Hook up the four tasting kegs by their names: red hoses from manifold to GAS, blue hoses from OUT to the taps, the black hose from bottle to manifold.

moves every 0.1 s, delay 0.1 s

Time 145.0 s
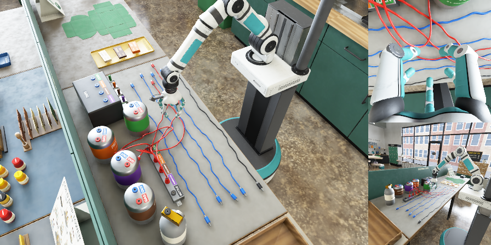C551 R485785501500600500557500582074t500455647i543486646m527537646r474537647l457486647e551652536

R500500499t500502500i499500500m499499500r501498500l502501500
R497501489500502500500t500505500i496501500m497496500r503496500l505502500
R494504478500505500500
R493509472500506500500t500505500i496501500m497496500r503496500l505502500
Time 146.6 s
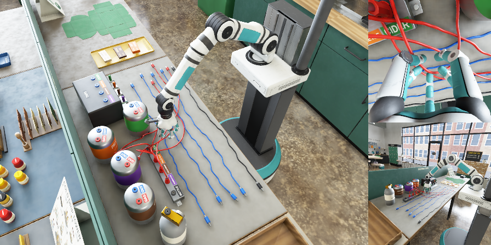C551 R480807479500600500569500572036t500476647i528491646m516522647r485521647l476492647e540673520

Rt500505500i496501500m497496500r503495500l506502500
Rt500505500i496501500m497496500r503495500l506502500
Rt500505500i496501500m497496500r504495499l506502499
Rt500505500i495502500m497496500r504495499l506502499
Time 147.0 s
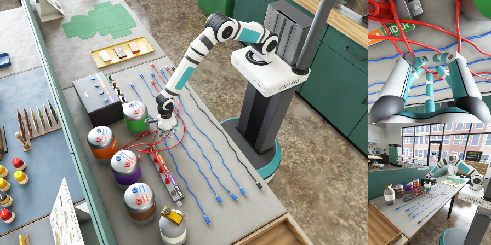C551 R480807479500600500569500572025t500482647i523492647m513518647r487517647l482494647e540673520

Rt500505500i495502500m497496500r504495500l506502500
Rt500506500i495502500m497496500r503496500l505501500
Rt500506500i495502500m497496500r503496500l506501500
Rt500507499i495502500m497495500r504495499l507501499
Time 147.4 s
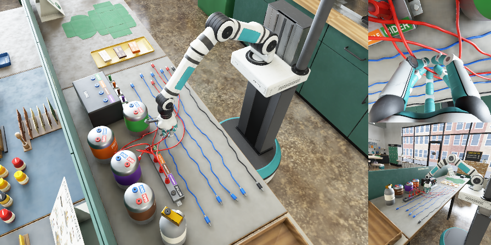C551 R480807479500600500569500572015t500486648i518494647m510514647r491512647l486497648e540673520

Ri495502500m496495499r504494499l508501499
Rt500503498i495501500m496494499r504494499l509500500
Ri495501500m495494499r505492500l504499498
Ri494502500m494493498r506492500
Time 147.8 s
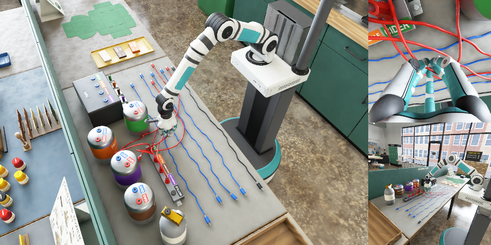C551 R480807479500600500569500572011t500487649i513496647m510511649r493510649l488498650e540673520

R501499502i494502499m494494499r507491498
R503498504i493503501m496497497r506492497
R505497508i492503501m496498497r504495497
R508495513i491504499
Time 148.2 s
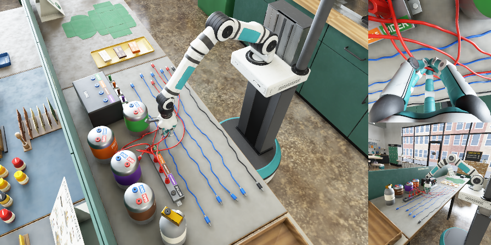C551 R480806480500600500569500572009t500487648i509496649m510509650r494508651l488496649e540672520

R512494518i491504497
R515491523t500507496i489504493m491492494r508490494l510503494
R517488527t500515491i479507485m485483486r515479485l521506486
R517485530t500522485i469510475m479475476r522471475l530509477
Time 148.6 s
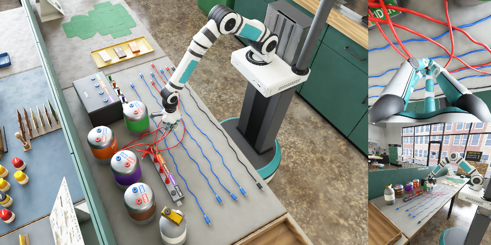C551 R486804488500600500569500572007t500487648i505498650m510509649r495507651l489497648e543666524

R516482532t500523485i469511475m478473475r522470473l531510476
R513480532500498500500i470510475l529510477
R511478531500496500500i470510476
R508475530501492499500
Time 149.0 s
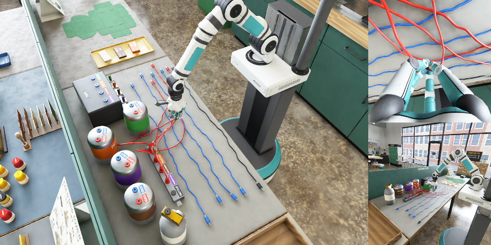C551 R492796502499600500568501574004t500489646i503499648m508508648r496506650l492497646e549656532

R505473528501487499500m479474475
R501472527500482500500
R498472525500478500500
R495472523501474499500
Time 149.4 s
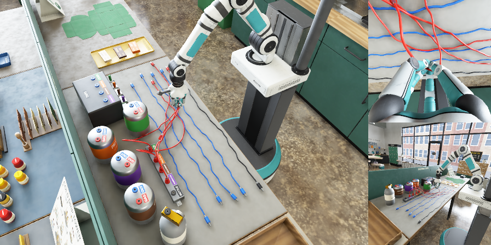C551 R493784514500600500549500587004t500489646i503499648m508508648r496506650l492497646e556647541

R493473521501470499500
R491474519500465500500
R489475518500462500500
R488476517500459500500
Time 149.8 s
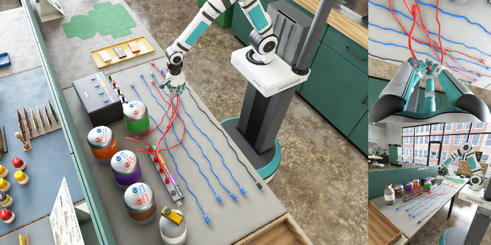C551 R490772522500600500503500600004t500489646i503499648m508509648r496506650l492497646e561642547

R487477516500457500500
R486479514500456500500
R485481513500454500500
R484482513500454500500
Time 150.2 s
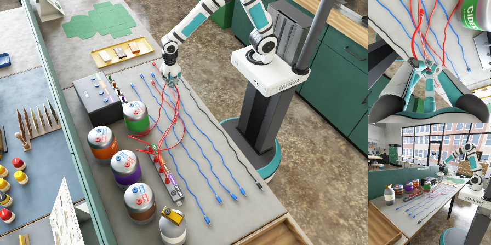C551 R484763529500600500441500581004t500490646i503499648m508509648r496506650l492497646e563641551

R484484512500454500500
R484486511500454500500
R484488511501454500500
R483489511501454500500
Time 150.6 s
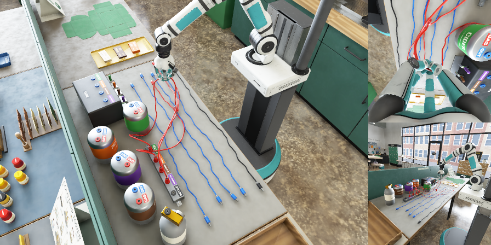C551 R476756533500600500403500523004t500490646i503499648m508509648r496506650l492497646e562641553

R483490510500454500500
R483492509500455500500
R484494510500456500500
R484496510500458500500
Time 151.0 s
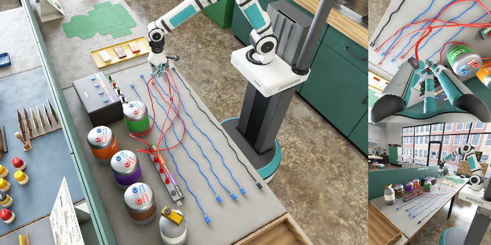C551 R468753538500600500410500455004t500490646i503499648m508509648r496506650l492497646e558643554

R484497509500461501500
R486498508500464501500
R487499507500467500500
R488500506500470500500
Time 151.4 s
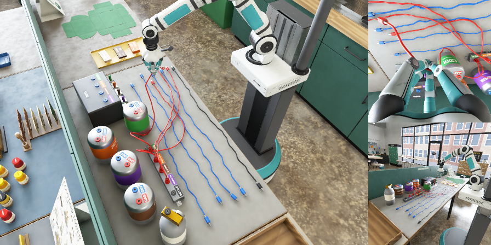C551 R461752541500600500450500414004t500490646i503499648m508509648r496506650l492497646e554646555

R489501506500474500500
R492501506500479500500
R493501505500483501500
R495501504500488501500
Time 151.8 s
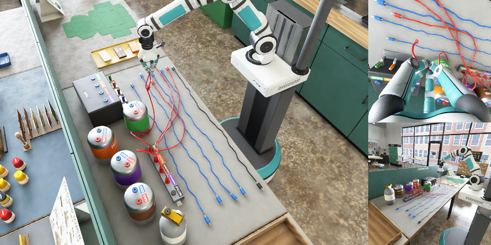C551 R456753544500600500485500401004t500490646i503499648m508509648r496506650l492497646e549649556

R497500503500492500500
R498500501500495500500
R500499501500497500500
R501499501
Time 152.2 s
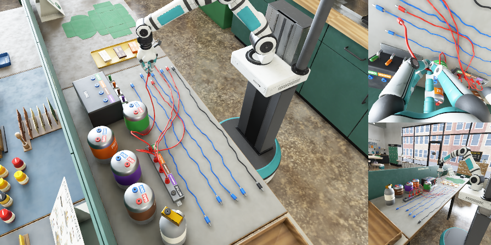C551 R455753544500600500496500400004t500490646i503499648m508509648r496506650l492497646e548650556

hold
R501499500
hold
hold
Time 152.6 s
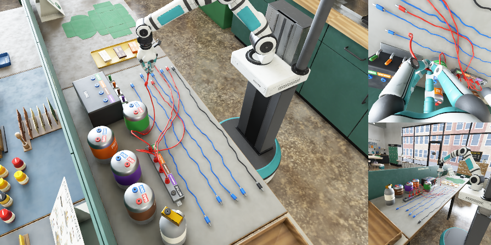C551 R455753545500600500497500400004t500490646i503499648m508509648r496506650l492497646e548650556

hold
R501499500
hold
hold
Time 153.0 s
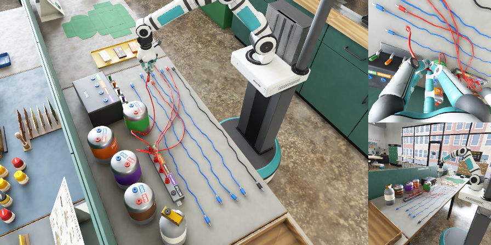C551 R455753544500600500497500400004t500490646i503499648m508509648r496506650l492497646e548650556

hold
hold
hold
hold
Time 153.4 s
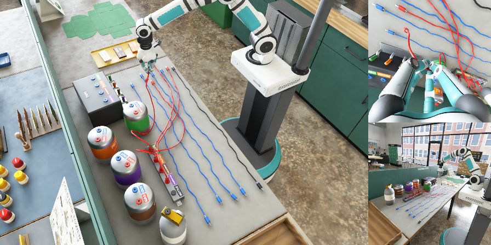C551 R455753544500600500497500400004t500490646i503499648m508509648r496506650l492497646e548650556

hold
hold
hold
hold
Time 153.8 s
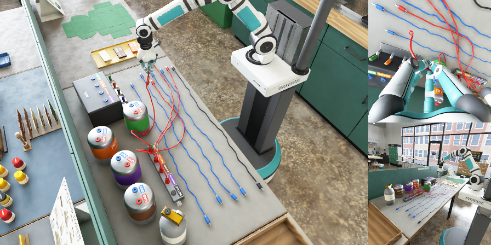C551 R455753544500600500497500400004t500490646i503499648m508509648r496506650l492497646e548650556

hold
hold
hold
hold
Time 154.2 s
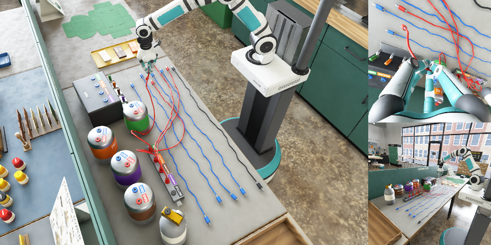C551 R455753544500600500497500400004t500490646i503499648m508509648r496506650l492497646e548650556

hold
hold
hold
hold
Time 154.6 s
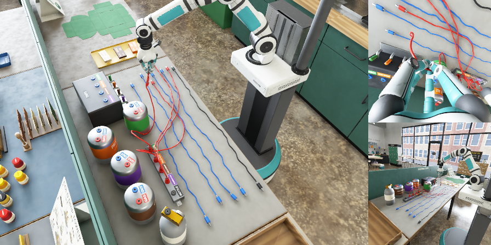C551 R455753544500600500497500400004t500490646i503499648m508509648r496506650l492497646e548650556

hold
hold
hold
hold
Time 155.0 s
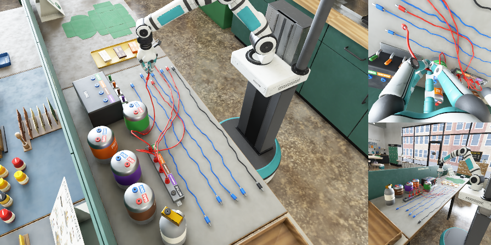C551 R455753544500600500497500400004t500490646i503499648m508509648r496506650l492497646e548650556

hold
hold
hold
hold
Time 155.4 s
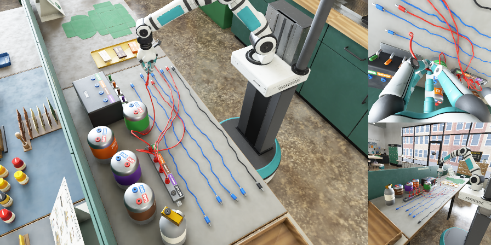C551 R455753544500600500497500400004t500490646i503499648m508509648r496506650l492497646e548650556

hold
hold
hold
hold
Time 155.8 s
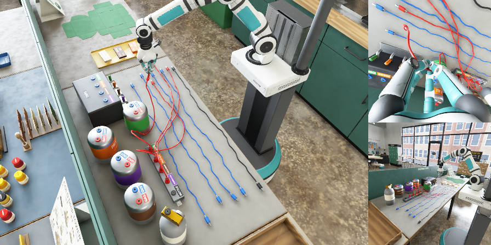C551 R455753544500600500497500400004t500490646i503499648m508509648r496506650l492497646e548650556

hold
hold
hold
hold
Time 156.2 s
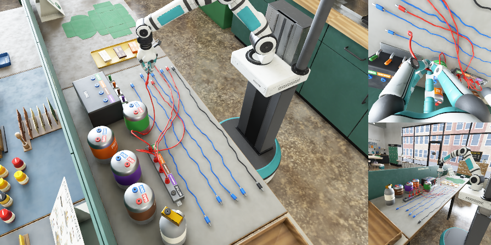C551 R455753544500600500497500400004t500490646i503499648m508509648r496506650l492497646e548650556

hold
hold
hold
hold
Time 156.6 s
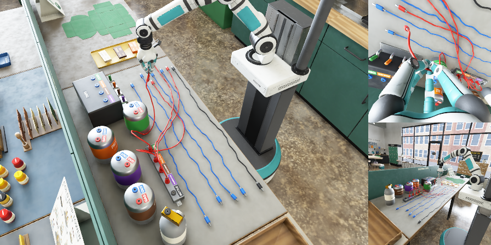C551 R455753544500600500497500400004t500490646i503499648m508509648r496506650l492497646e548650556

hold
hold
hold
hold
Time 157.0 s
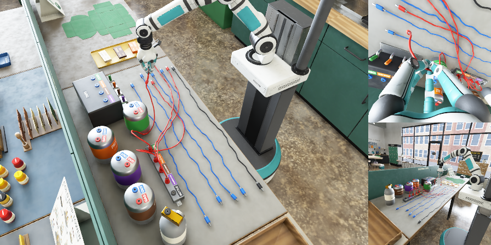C551 R455753544500600500497500400004t500490646i503499648m508509648r496506650l492497646e548650556

hold
hold
hold
hold
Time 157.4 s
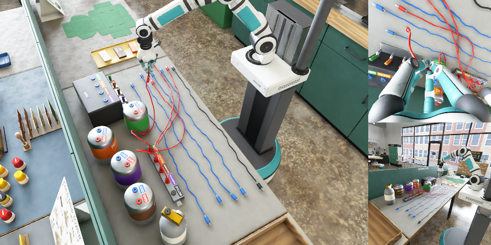C551 R455753544500600500497500400004t500490646i503499648m508509648r496506650l492497646e548650556

hold
hold
hold
hold
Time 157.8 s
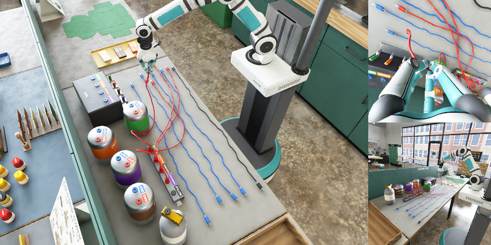C551 R455753544500600500497500400004t500490646i503499648m508509648r496506650l492497646e548650556

hold
hold
hold
hold
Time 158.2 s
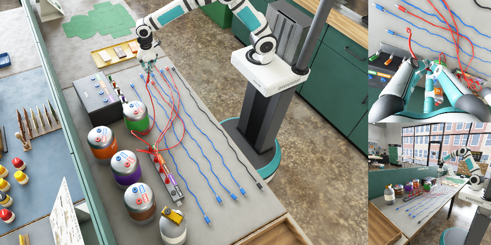C551 R455753544500600500497500400004t500490646i503499648m508509648r496506650l492497646e548650556

hold
hold
hold
hold
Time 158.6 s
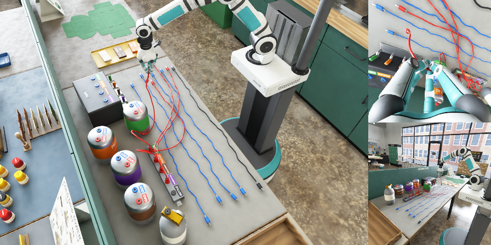C551 R455753544500600500497500400004t500490646i503499648m508509648r496506650l492497646e548650556

hold
hold
hold
hold
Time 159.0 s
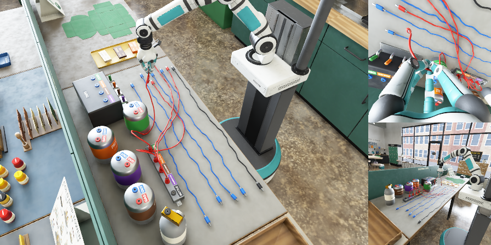C551 R455753544500600500497500400004t500490646i503499648m508509648r496506650l492497646e548650556

hold
hold
hold
hold
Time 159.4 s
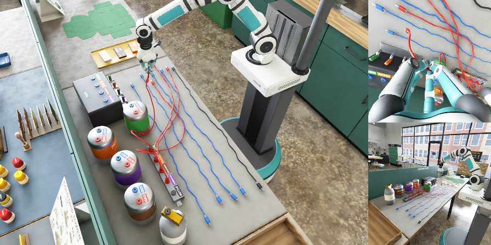C551 R455753544500600500497500400004t500490646i503499648m508509648r496506650l492497646e548650556

hold
hold
hold
hold
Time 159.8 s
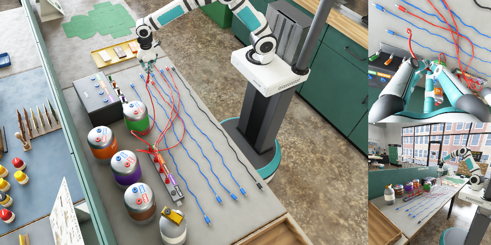C551 R455753544500600500497500400004t500490646i503499648m508509648r496506650l492497646e548650556

hold
hold
hold
hold
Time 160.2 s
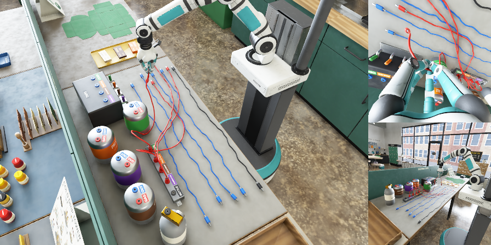C551 R455753544500600500497500400004t500490646i503499648m508509648r496506650l492497646e548650556

hold
hold
hold
hold
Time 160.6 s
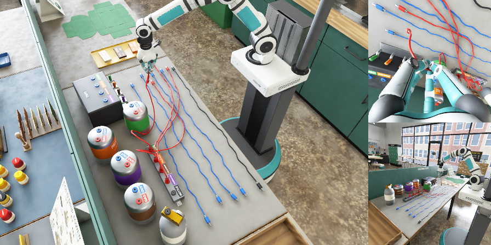C551 R455753544500600500497500400004t500490646i503499648m508509648r496506650l492497646e548650556

hold
hold
hold
hold
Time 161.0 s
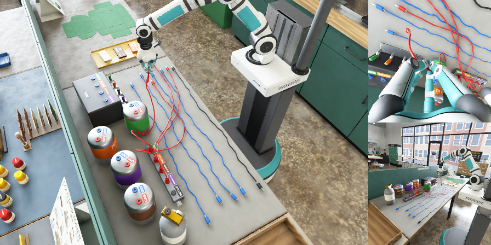C551 R455753544500600500497500400004t500490646i503499648m508509648r496506650l492497646e548650556

hold
hold
hold
hold
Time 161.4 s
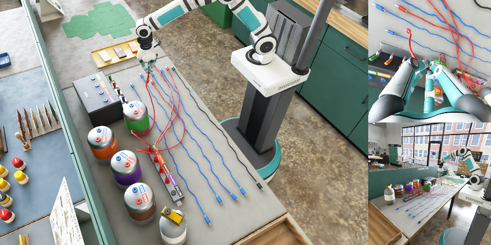C551 R455753544500600500497500400004t500490646i503499648m508509648r496506650l492497646e548650556

R498501503500498500500
R494503507500497500500
R491507511500496500500
R488511513500494501500
